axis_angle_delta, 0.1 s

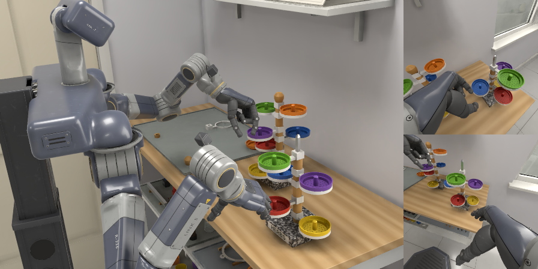R 322 -292 1072, -13 48 -87, 99 12 -8, 96, tips 15 -12 123, 21 106 124, 4 106 125, -13 107 122, -28 104 102. L 477 8 1130, -5 -47 -88, -99 11 -1, 13, tips 14 -27 125, 15 -66 126, 7 -43 71, -10 -40 62, -22 -40 57. Base. Camera 6 -1150 1631, 26 89 -37, 95 -31 -7

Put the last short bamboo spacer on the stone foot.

right position: 0.0 0.0 0.0; thumb: 0.0 0.0 0.0
left position: -0.6 5.5 -0.8; rotation: 0.16 0.15 0.98 2.6; gripper: 1.4; thumb: 0.0 0.1 0.0; index: 0.0 -0.1 -0.1; middle: -0.1 0.0 0.2; ring: 0.0 0.0 0.2; little: 0.0 0.0 0.1
base: 0.0 0.0 0.0
